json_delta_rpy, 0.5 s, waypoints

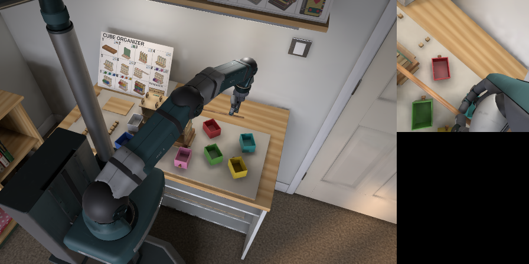R 263 590 225, -5 -64 -77, 3 77 -64, 0, tips 18 36 106, 20 53 108, 7 45 63. Base. Camera 380 -254 1108, -19 62 -76, 94 33 3

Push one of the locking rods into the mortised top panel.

{"arm": {"position": {"x": -95.8, "y": -6.9, "z": -8.3}, "rotation": {"roll": -10.7, "pitch": 1.6, "yaw": -1.6}, "thumb": {"thumb_x": 0.3, "thumb_y": 4.0, "thumb_z": -1.6}, "index": {"index_x": 0.5, "index_y": -4.5, "index_z": -2.7}, "middle": {"middle_x": 0.0, "middle_y": 0.0, "middle_z": -0.1}}}
